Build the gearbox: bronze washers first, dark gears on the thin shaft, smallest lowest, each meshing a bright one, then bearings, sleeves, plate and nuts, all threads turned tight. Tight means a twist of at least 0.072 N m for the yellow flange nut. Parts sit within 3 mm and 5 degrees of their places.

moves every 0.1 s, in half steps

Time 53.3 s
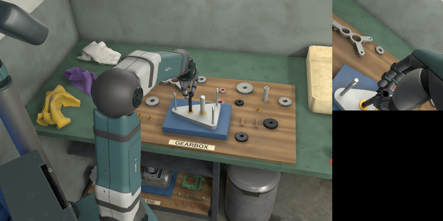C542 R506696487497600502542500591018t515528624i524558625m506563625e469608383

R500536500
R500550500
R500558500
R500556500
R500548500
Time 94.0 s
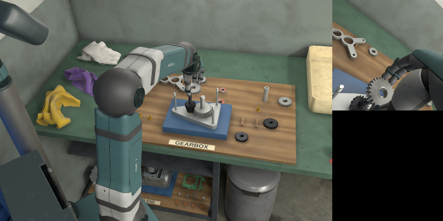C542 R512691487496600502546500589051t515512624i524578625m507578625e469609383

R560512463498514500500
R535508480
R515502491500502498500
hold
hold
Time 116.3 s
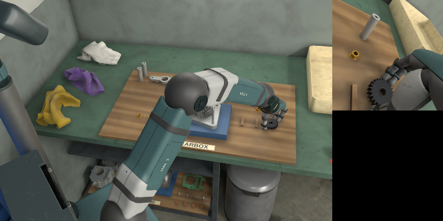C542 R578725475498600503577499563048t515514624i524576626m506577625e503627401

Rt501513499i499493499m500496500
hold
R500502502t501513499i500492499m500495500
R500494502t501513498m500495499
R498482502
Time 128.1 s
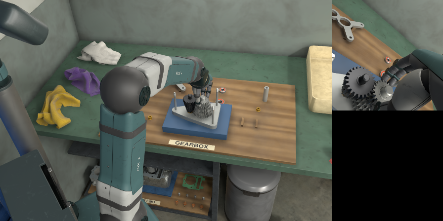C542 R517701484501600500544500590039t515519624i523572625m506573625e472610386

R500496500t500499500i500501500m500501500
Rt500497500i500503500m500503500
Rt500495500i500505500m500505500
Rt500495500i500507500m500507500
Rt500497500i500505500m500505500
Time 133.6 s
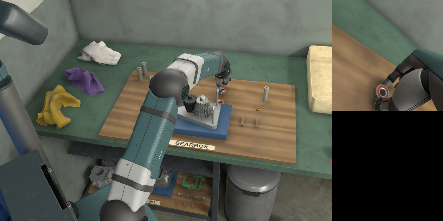C542 R540725526501600501546499589014t515526624i515566626m507544574e492640425

Rt500507499
R500496500m500500497
R500486498i501494499m500500497
R496472496m500500497
R491462487
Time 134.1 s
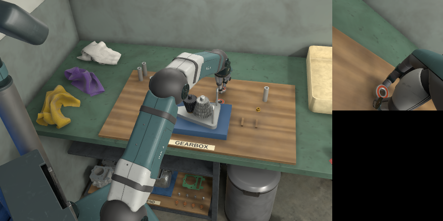C542 R540722525500600501546499589013t515527624i515565625m507544569e492639424

R476454471m500500497
R461448454500498500500
R449444441500496500500
R444446435500496500500m500500497
R442446431500496500500
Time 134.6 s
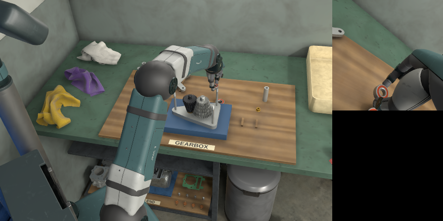C542 R530709513501600502544498590013t515527624i515565626m507544566e484624411

R442446431498496500500
R440446433498496502500
R440448433498496502500
R440454433498494500500
R444462435498494500500
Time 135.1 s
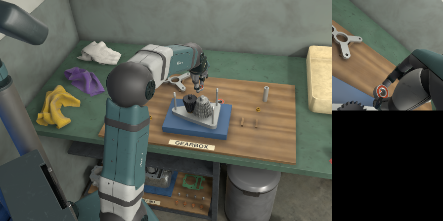C542 R516697497501600502541498591013t515527624i515565626m507544564e473611391

R451476445498496502500
R464488460498498502500
R479496479
hold
R498500500
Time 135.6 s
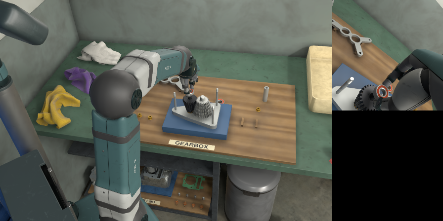C542 R507692486500600501538499592013t515527624i515565626m507544564e468608381

hold
hold
R500506500
R500514500t502507498
R500520500
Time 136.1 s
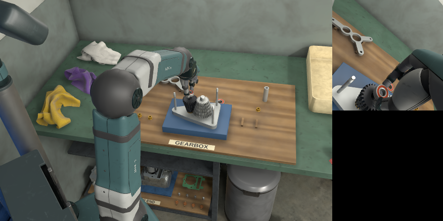C542 R507694486500600501538499592013t515527624i515565626m507544564e468608382

R500520500
R500518500
R500516500
R500512500
hold
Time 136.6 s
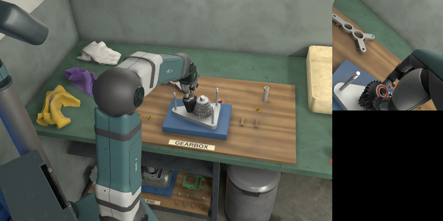C542 R507698486500600501538499592013t516527624i515565626m507544564e469609383

hold
hold
R500498500t500503499i500496499
R500494500t500499500i500499500
R500484500t500498500i500502500
R502474500t500496500i500505500
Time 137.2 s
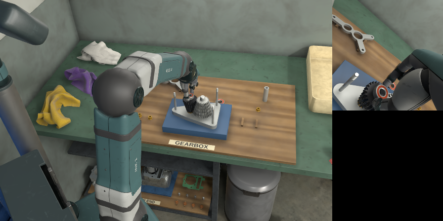C542 R507696486500600501538499592015t516525624i515567626m507544564e469608383

R512468507496506506500t500490500i500512500m500500502
R521470515489514511500t500478500i500523499m500500506
R531486522485518517500t499479500i500522499m500499507
R537504524481522519500i500515500m499500506
R539514524481524519500m499500504
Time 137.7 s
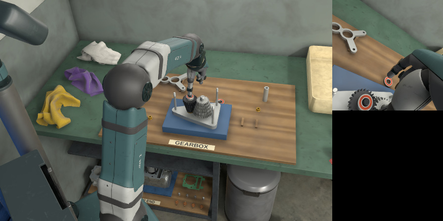C542 R512692490489599492548513587049t515503624i515591625m507543571e473611390

R541518526481524519500t500498500m499500503
R541520526481524517500m500500502
R540524528481524517500
R540528528481524517500
R541534526481524515500
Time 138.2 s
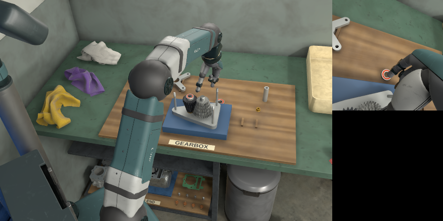C542 R522698497468592478563538568052t515501624i515593626m506543574e483621407

R539552524483524513500
R535568522485520511500
R525564517487516509500
R517550511492510506500
R508526504
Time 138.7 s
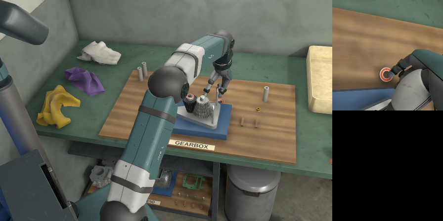C542 R528712502457586473568551554052t515501624i515593626m506543574e492635420

hold
R500500500
R500500500500500500500
hold
hold
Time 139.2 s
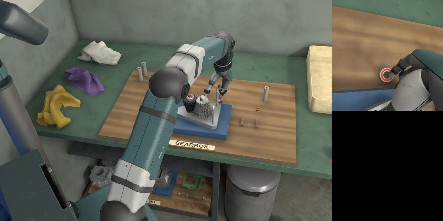C542 R529713502456586473568551553052t515501624i515593626m506543574e492636421

R500512498
R500522498
R500526498
R500520500
R500516500
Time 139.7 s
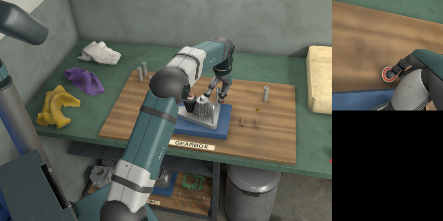C542 R529718502456586473568551553052t515501624i515593626m506543574e493637421

R500512500
R504506504
R507502510
R509500517
R509500519
